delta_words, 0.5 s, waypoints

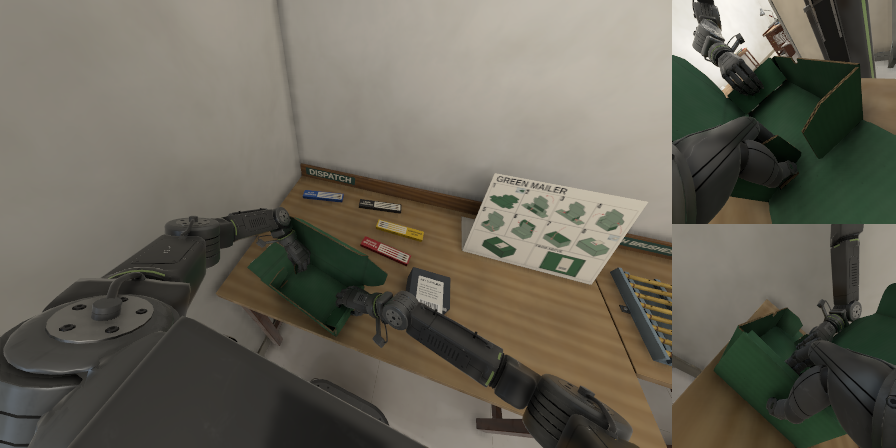R 35 687 248, -19 98 11, -84 -22 49, 31, tips 13 21 104, 18 64 105, 3 64 105, -10 61 102, -23 61 91. L -133 715 401, -4 100 -7, -78 2 63, 0, tips 15 -34 104, 17 -44 106, 7 -42 104, -10 -38 100, -23 -39 92. Base. Head 24 49. Camera 732, 0 76 65, 100 0 0

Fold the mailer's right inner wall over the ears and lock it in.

R right 5 down 22 near 3 tipnear 3 tipright 5 close 15t500508498i499494500m500498500r500499500l500500500 L left 2 down 9 near 3 tipnear 1 tipleft 1t504464477i499522488m498509495r501501500l500500500
